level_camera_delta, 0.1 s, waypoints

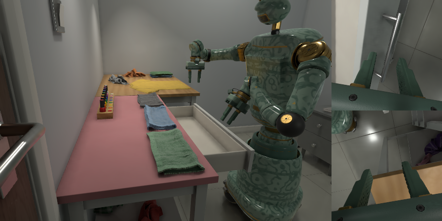R 189 234 1308, 0 100 -1, -98 0 -20, 49. L 307 361 940, -52 85 -12, 83 53 19, 34. Base. Camera 1132, 1 32 95, 100 -2 0

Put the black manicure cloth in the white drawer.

R487500494500500499500 L493474500503500487500 B500500500
